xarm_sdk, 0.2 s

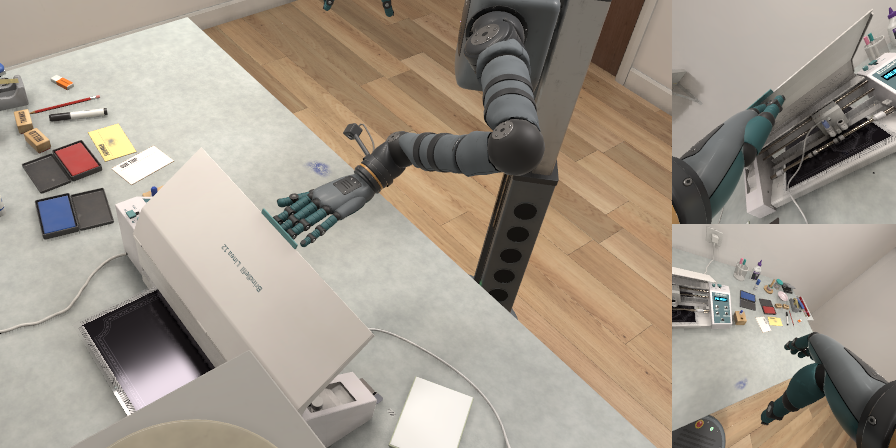R 318 60 443, 0 0 -100, 100 0 0, 96, tips 15 -12 123, 21 106 124, 4 106 125, -13 107 122, -28 104 102. L 338 440 203, 32 33 -89, -63 -63 -46, 27, tips 56 -104 75, 27 -141 100, 4 -150 106, -18 -145 97, -39 -121 88. Camera 211 1345 1162, 6 -70 -71, -99 -15 6
right.set_servo_cartesian([318.1, 60.0, 442.8, -179.8, 0.1, 90.0])
right.set_gripper_position(850)
right.move_thumb(14.9, -12.0, 123.1)
right.move_index(21.1, 105.6, 124.2)
right.move_middle(3.9, 106.3, 125.3)
right.move_ring(-12.6, 106.7, 121.6)
right.move_little(-28.2, 104.3, 102.2)
left.set_servo_cartesian([337.9, 439.5, 203.4, -152.9, 0.2, -44.7])
left.set_gripper_position(238)
left.move_thumb(55.8, -103.7, 74.8)
left.move_index(26.6, -140.8, 100.4)
left.move_middle(4.0, -150.4, 105.9)
left.move_ring(-18.0, -145.4, 97.1)
left.move_little(-39.5, -120.6, 88.2)

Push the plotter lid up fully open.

right.set_servo_cartesian([318.2, 60.2, 442.8, -179.9, 0.0, 90.0])
left.set_servo_cartesian([365.1, 466.4, 236.7, -152.4, 0.1, -44.7])
left.set_gripper_position(254)
left.move_thumb(56.2, -103.5, 74.6)
left.move_index(26.7, -143.5, 96.8)
left.move_middle(4.0, -156.0, 98.2)
left.move_ring(-17.8, -144.6, 97.3)
left.move_little(-39.7, -123.0, 85.0)
